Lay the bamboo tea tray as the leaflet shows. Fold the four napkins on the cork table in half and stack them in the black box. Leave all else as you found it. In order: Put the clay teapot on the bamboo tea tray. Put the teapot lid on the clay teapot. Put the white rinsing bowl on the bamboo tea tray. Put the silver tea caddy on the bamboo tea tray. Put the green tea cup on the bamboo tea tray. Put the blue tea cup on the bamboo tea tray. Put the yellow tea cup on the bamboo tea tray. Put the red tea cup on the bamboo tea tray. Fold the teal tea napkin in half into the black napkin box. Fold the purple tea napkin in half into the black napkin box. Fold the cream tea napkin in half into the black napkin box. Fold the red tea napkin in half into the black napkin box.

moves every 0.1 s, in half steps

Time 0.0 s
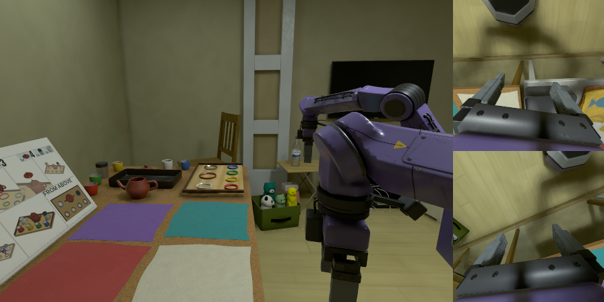C513 R583574512500600500473500404094e627512440 L536577329500600500473500404094e589530265

hold
R500496500 L500496500
R500484500e500484500 L500484500e500484500
R500468500e500468500 L500468500e500468500
R500448500e500450500 L500448500e500450500
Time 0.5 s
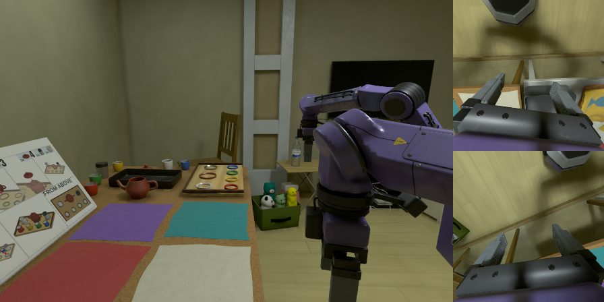C513 R583572512500600500473500404094e627510440 L536575329500600500473500404094e589529265

R500432500e502442501 L500432500e501438503
R500430500e502438501 L500430500e503436504
R500434500e502438501 L500434500e502436501
R500438500e502438501 L500438500e502438501
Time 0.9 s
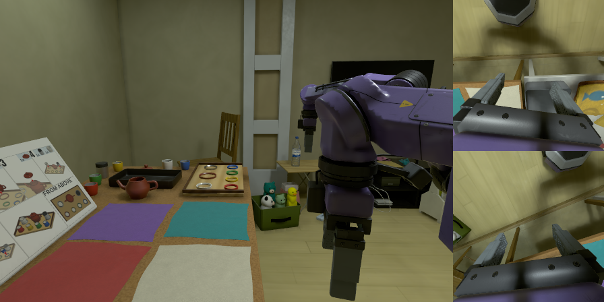C513 R583562512500600500473500404094e627501441 L536565329500600500473500404094e589519265

R500438500e500440500 L500438500e500438500
R500438500e500440500 L500438500e500440500
R500440500e500440500 L500440500e500440500
R500442500e500440500 L502440501e500440500
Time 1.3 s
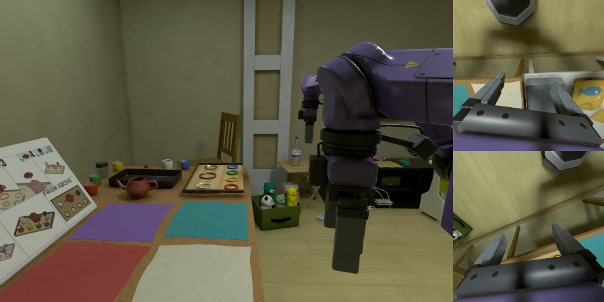C513 R583552512500600500473500404094e627492441 L536556329500600500473500404094e589510265

R500448500e498440499 L500448500e499444497
R500460500e496448498 L500460500e497454496
L501478498
hold
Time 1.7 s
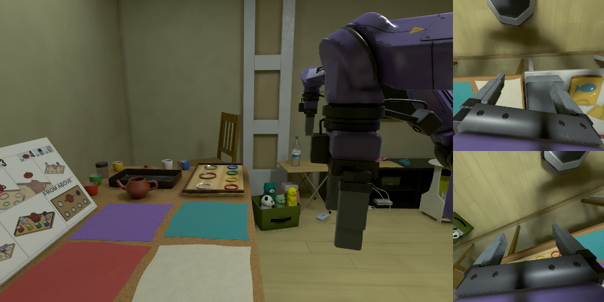C513 R583546512500600500473500404094e627484441 L536549329500600500473500404094e589502265

hold
hold
hold
B500500499
B500500493
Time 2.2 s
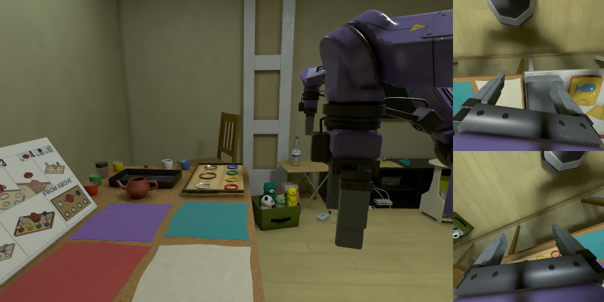C513 R583545512500600500473500404094e627483441 L536549329500600500473500404094e589502265

B500500482
R502500501 B500500470
L500498504 B500500460
R505502503 B500500451
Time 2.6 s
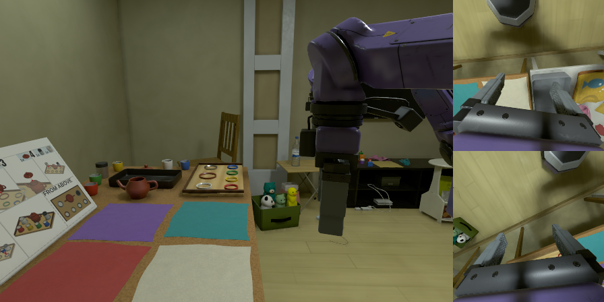C513 R594545517500600500466500406094e633483443 L534549338500600500466500406094e582502270

L500500504 B500500442
R504500502 L501500503 B500500434
B500500428
R504500502 B500500422
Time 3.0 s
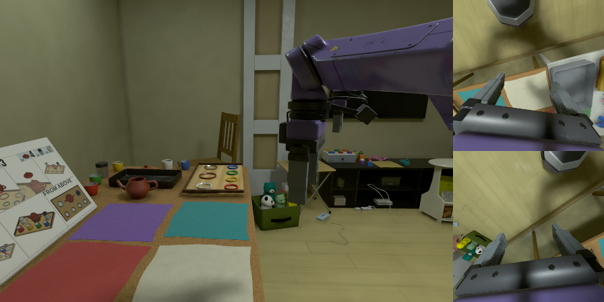C513 R623545527500600500450500413094e648483447 L532549362500600500450500413094e567502287

B500500418
L502498501 B500500415
R503498499 B500500414
B500500414
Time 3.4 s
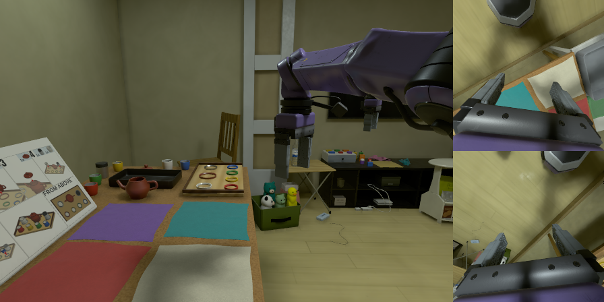C513 R663545532500600500431500428094e669483449 L536549393500600500431500428094e552502311

B500500416
L500500500 B500500419
B500500423
B500500428
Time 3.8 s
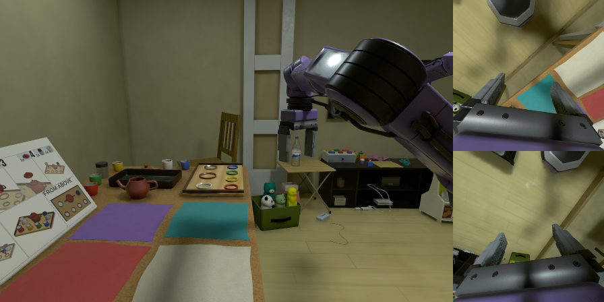C513 R703545528500600500416500445094e689483445 L547549422500600500416500445094e544502338

R498500499 B500500435
B500500444
B500500453
L497500496 B500500462
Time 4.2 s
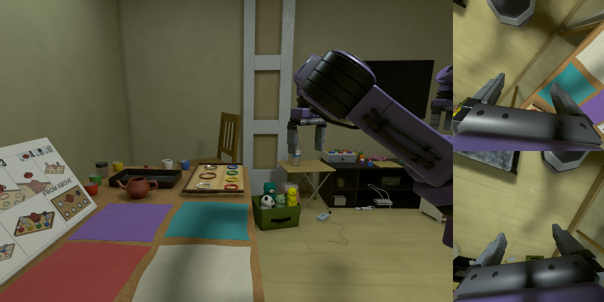C513 R730546519500600500408500460094e702483440 L559549441500600500408500460094e542502359

R497498501 B500500472
R497498501 B500500484
R495498502 L497500496
B505500499
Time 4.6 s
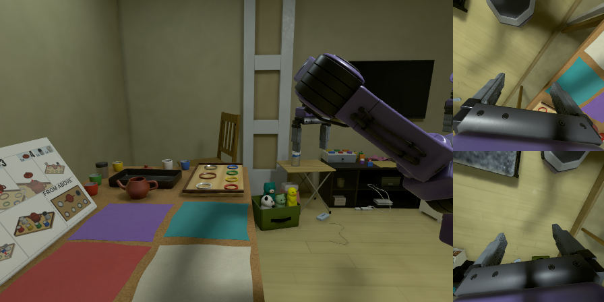C513 R738545515500600500406500465094e706483438 L563549446500600500406500465094e542502365

B512500500
B520500500
B527500501
L499502506 B534500500
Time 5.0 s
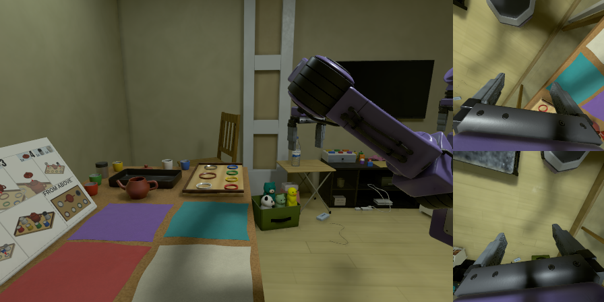C513 R735545522500600500406500465094e704483444 L560549452500600500406500465094e539502371

B541500500
B547500500
B553500500
B559500500
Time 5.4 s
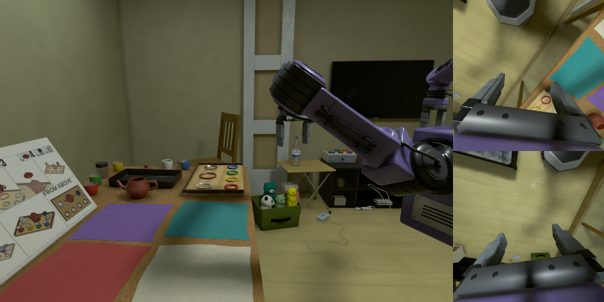C513 R729545539500600500406500465094e697483462 L554548469500600500406500465094e533502389

B564500500
B568500500
B571500499
B574500499
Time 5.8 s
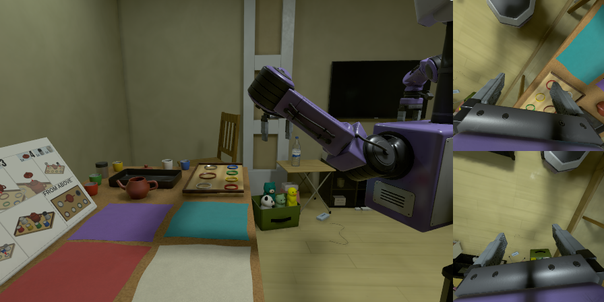C513 R719545564500600500406500465094e688483487 L544549495500600500406500465094e523502414

B576500500
B578500500
B578500500
B578500500
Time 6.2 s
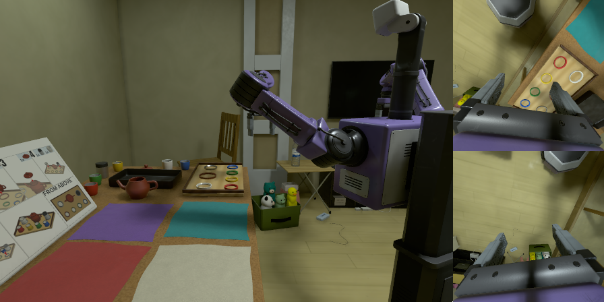C513 R708545594500600500406500465094e677483516 L533549524500600500406500465094e512502443

B576500500
B574500499
B572500499
B569500500
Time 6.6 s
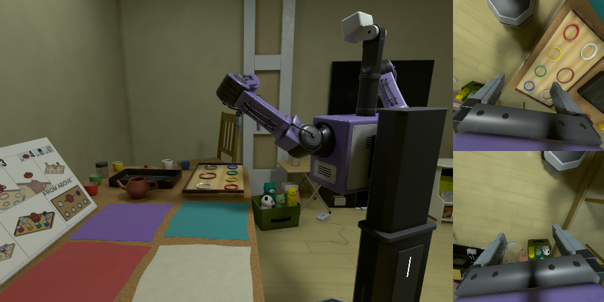C513 R698545622500600500406500465094e666483544 L523549553500600500406500465094e502502472

B565500500
B559500500
B554500500
B548500500
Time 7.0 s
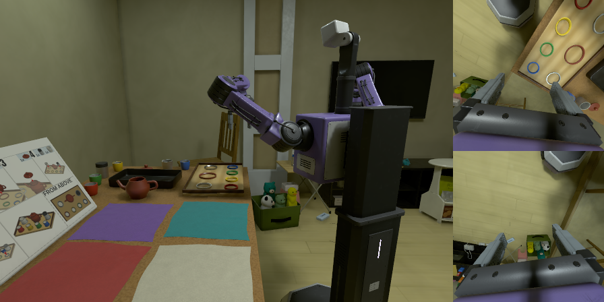C513 R689546646500600500406500465094e658483568 L514549576500600500406500465094e493502495

B542500500
B535500500
B528500500
B521500500
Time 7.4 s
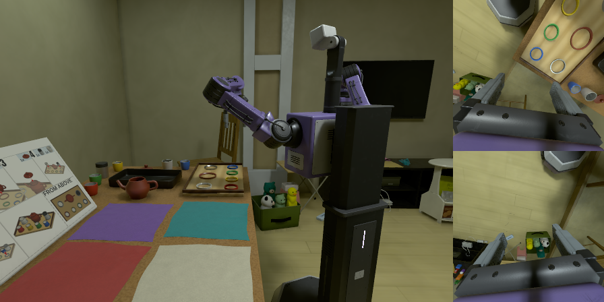C513 R684546660500600500406500465094e653483582 L509549590500600500406500465094e488502509

B514500500
hold
hold
hold
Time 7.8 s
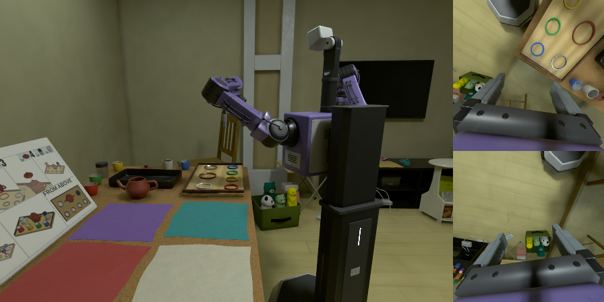C513 R683545663500600500406500465094e651483585 L508549594500600500406500465094e487502513

hold
hold
hold
hold
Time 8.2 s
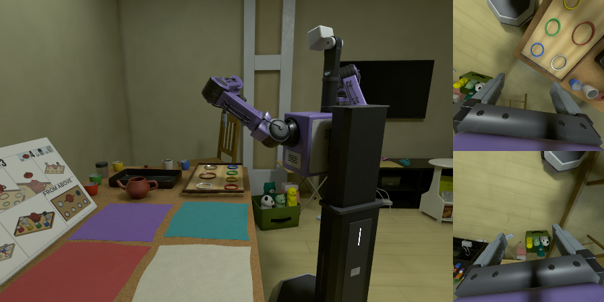C513 R683545663500600500406500465094e651483585 L508549593500600500406500465094e487502512

hold
hold
L490502493500504500500
L479504485500510500497
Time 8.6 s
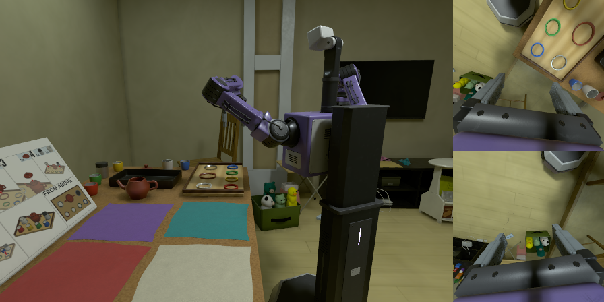C513 R683545663500600500406500465094e651483585 L508549593500600500406500465094e487502512

L458508467500518500500
L440510451500526500497
L421514435500534500500
L406516425500542500497e459578427
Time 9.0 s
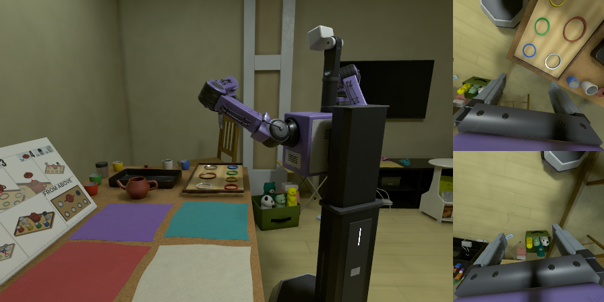C513 R683545663500600500406500465094e651483585 L500550587500600500403500476088e483507506

L398518418500546500500e457596426
L393520416499548502497e461606431
L391520415499548502500e471606434
L390520412497548501497e480602438
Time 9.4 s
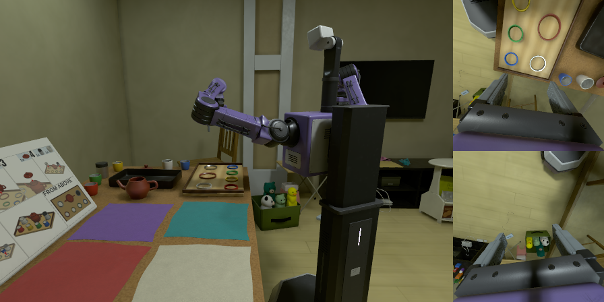C513 R683545663500600500406500465094e651483585 L484553575500600501400500501082e476522495

L390520412497548501500e488600444
L393520416497546501497
L412518430499538502500
L434512448499528502500
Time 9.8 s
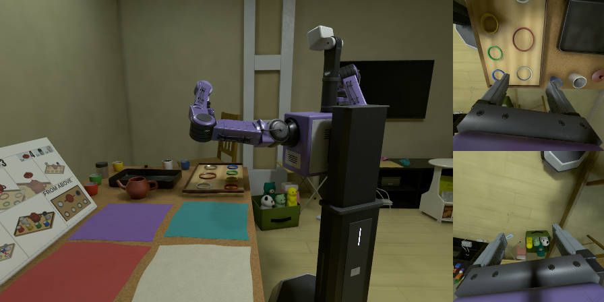C513 R683545663500600500406500465094e651483585 L468556562501600500403500525076e475537486

L454508463499522502500
L463506472499518502500
L466506474499516502500
L468506475500514500500
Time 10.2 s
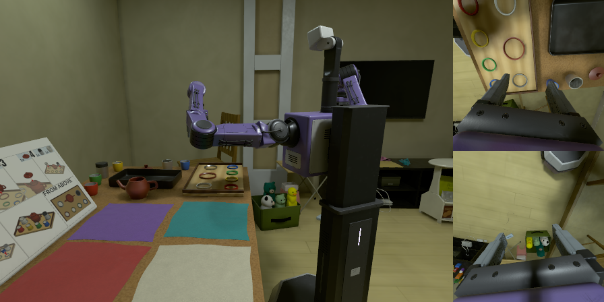C513 R683545663500600500406500465094e651483585 L462557557500600500406500535076e475542484

L461508467500518500496
L449512451500526500500
L434516435499534502495
L424520421499540502500
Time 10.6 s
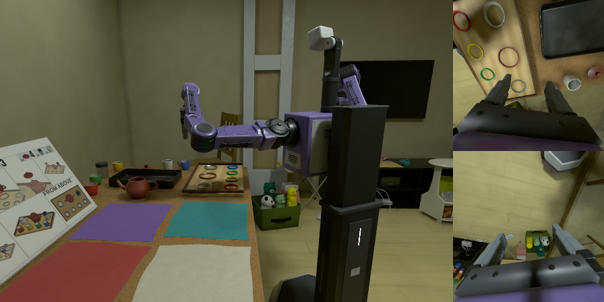C513 R683545663500600500406500465094e651483585 L455559551500600501411500546069e476544480

L420524414499544502496
L422526411499548502500
L428530409499548502496
L433530407500550500500
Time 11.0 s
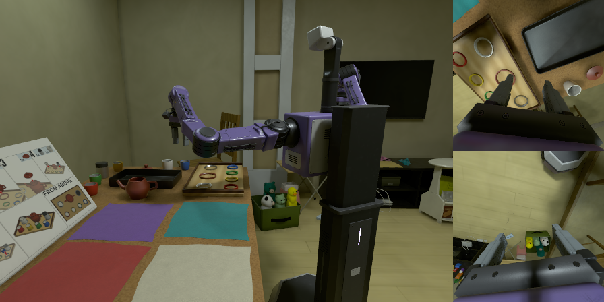C513 R683545663500600500406500465094e651483585 L443562538500600501425500566061e479547473

L439532408498550499496
L445534406500550500500
L451536407499548502496
L455538407499548502500
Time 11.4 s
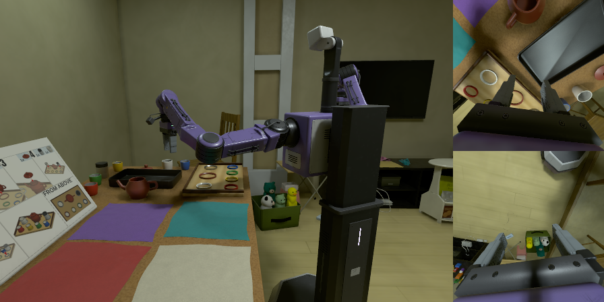C513 R683545663500600500406500465094e651483585 L434567523500600501444500583053e483551467

L457538408499548502496
L457538408500550500500
L459538409500548500500
L464536416500546500500
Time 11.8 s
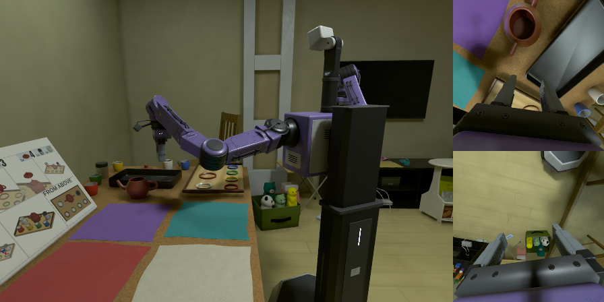C513 R683545663500600500406500465094e651483585 L427573510500600501467500594049e486556463

L469530425499540502497
L477522443499530502500
L483516460497520501500
L491508478497512501500
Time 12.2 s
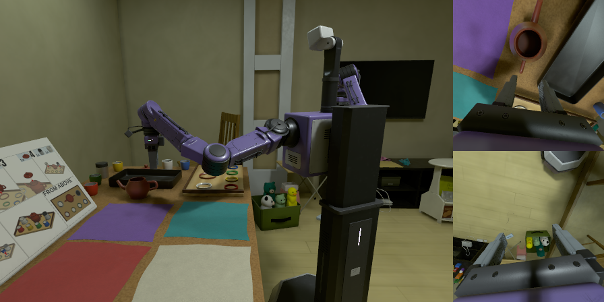C513 R683545662500600500406500465094e651483585 L423577500500600500485500599046e488560462

hold
L497502496500502500500
hold
L500500500
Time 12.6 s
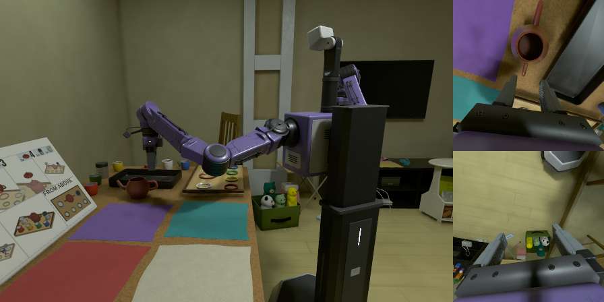C513 R683545663500600500406500465094e651483585 L422578498500600500487500599046e488560462

hold
L501500498
L502510496500502500500
L502522492500504500495e507512495
L504540488500508500500e514522491
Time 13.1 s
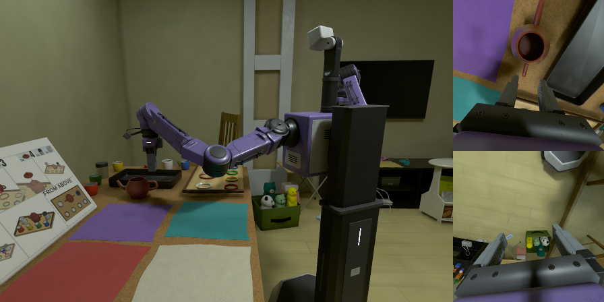C513 R683545663500600500406500465094e651483585 L423580498500600500489500599041e488561461

L506554485500510500500e519532489
L506564485500510500500e522540491
L505568487500508500497e522540491
L504566493e522534491
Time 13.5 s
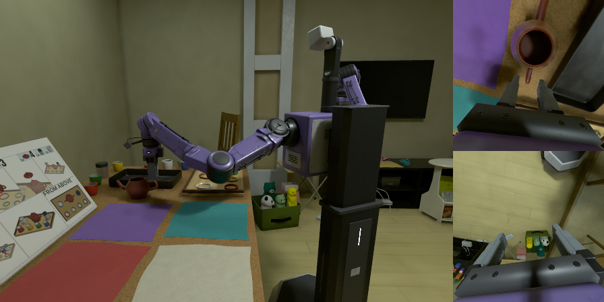C513 R683545663500600500406500465094e651483585 L423589495500600500493500600038e491566460

L502564496e518524491
L501560498e515518492
L500554500e516514490
L501548498e513514493
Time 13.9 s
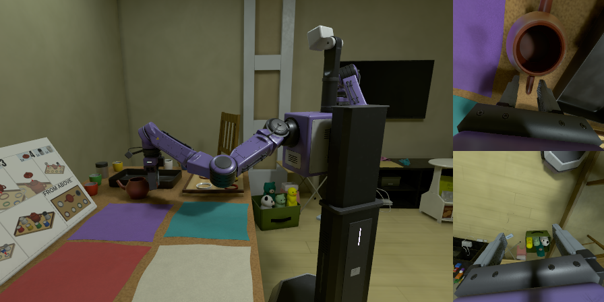C513 R683545663500600500406500465094e651483585 L423598495500600500494500600038e494569459

L500536500501502503497e511514497
L500524500
hold
L500506500500500500500
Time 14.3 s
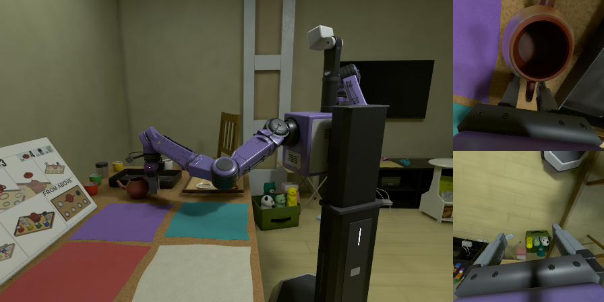C513 R683545663500600500406500465094e651483585 L423602495499600500495500600035e495571458

hold
L500500500
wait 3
L500498500500500500465
hold
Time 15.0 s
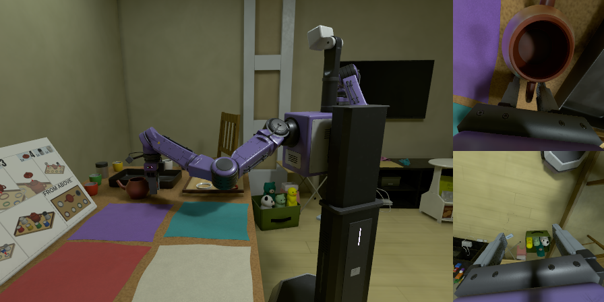C513 R683545663500600500406500465094e651483585 L423602495500600500495500600035e495571458

hold
hold
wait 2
L500488500
L500472500
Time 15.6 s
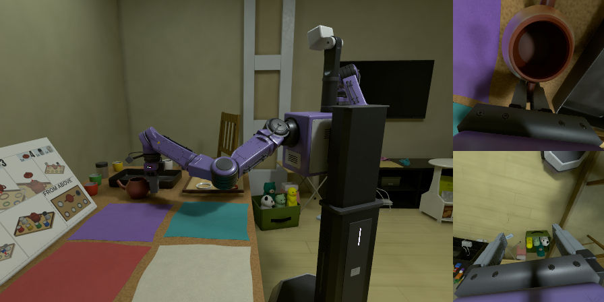C513 R683545663500600500406500465094e651483585 L423602495500600500495500600013e495571458

L500450500
L502432501
L506418505500496500500e489442486
L511414514500492500500e489436486
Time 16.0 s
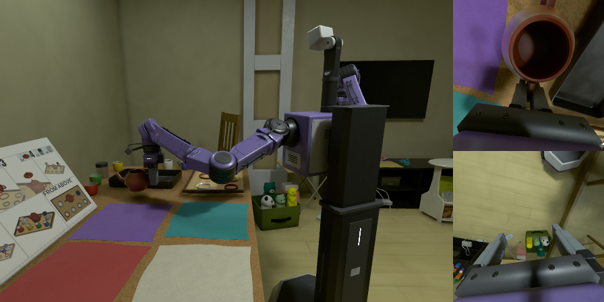C513 R683545663500600500406500465094e651483585 L424592495500600500494500600013e493566457

L523424530500482500500
L534438547500472500500
L545456561500462500500
L550470568500458500500
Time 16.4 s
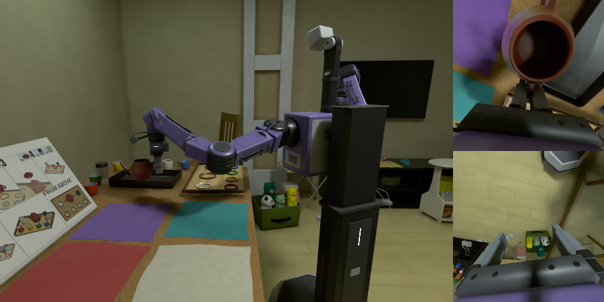C513 R683545663500600500406500465094e651483585 L428583502500600500479500598013e492557455

L554482570500456500500
L554486570500456500500
L556488571500456500500
L555490573500454500500
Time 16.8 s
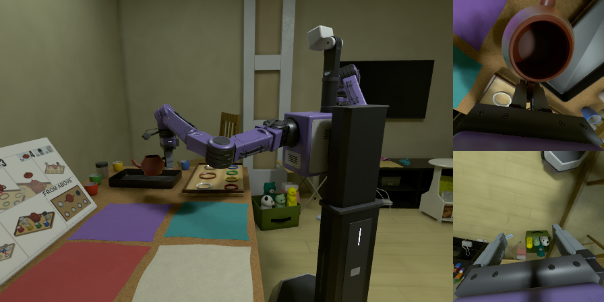C513 R683545663500600500406500465094e651483585 L437581513500600500457500590013e492552455

L555490573500454500500
L556492571500454500500
L556494571500456500500
L556496571500456500500
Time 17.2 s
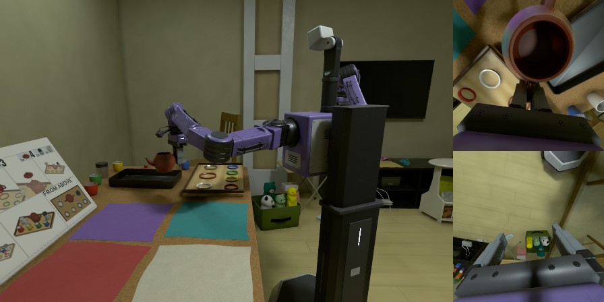C513 R683545663500600500406500465094e651483585 L445580524500600500436500577013e490548456

L556496571500456500500
L557498569500454500500
L557500569500454500500
L557502569500454500500
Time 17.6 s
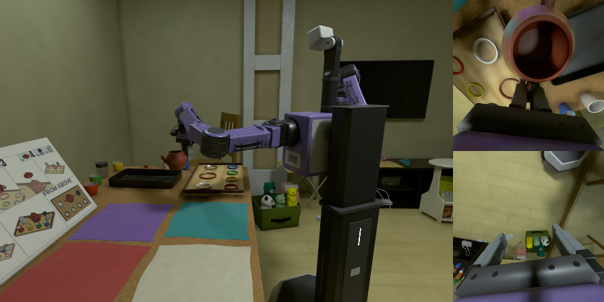C513 R683545663500600500406500465094e651483585 L454580534500600500420500560013e487545459

L557504568500456500500e475494532
L557506568500456500500e475498536
L557506568500456500500
L557506568500454500500
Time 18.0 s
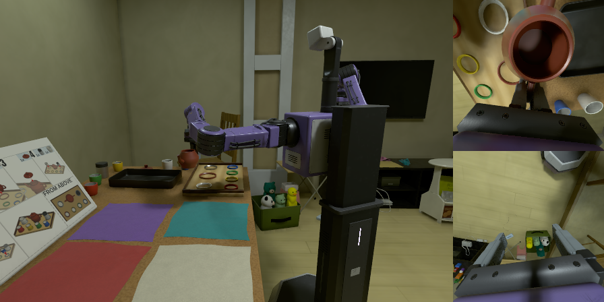C513 R683545663500600500406500465094e651483585 L462581545500600500408500539013e484544465

L557508568500454500500
L557510568499456502500
L555516564499458502500
L550524560500460500500
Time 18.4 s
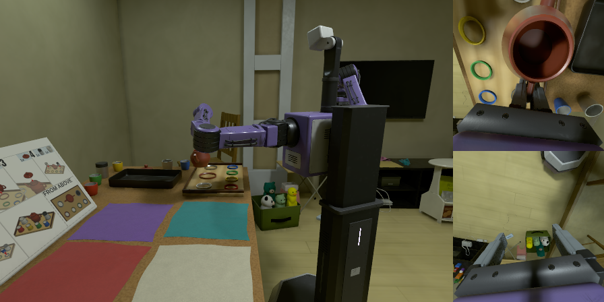C513 R683545663500600500406500465094e651483585 L471583555500600500401500516013e480543472

L538536544500470500500
L526546529500480500500
L512548513
L504542505
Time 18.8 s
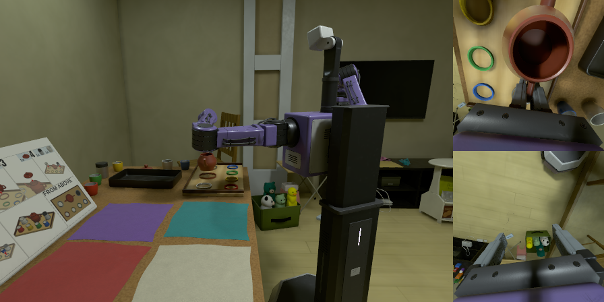C513 R683545663500600500406500465094e651483585 L475590560500600500400500505013e478543476

L502528501
hold
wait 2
L501500498
hold
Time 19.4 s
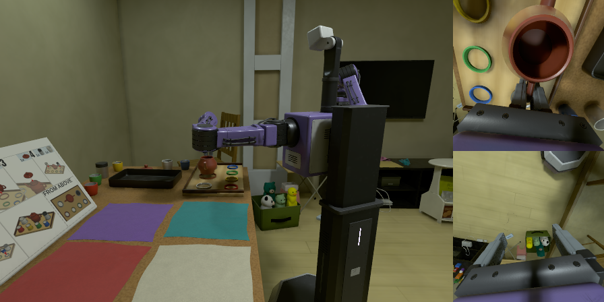C513 R683545663500600500406500465094e651483585 L475592560500600501400500505013e478543476

L501500498498500499500
L501506498
L502512501
L502518501
L502520501
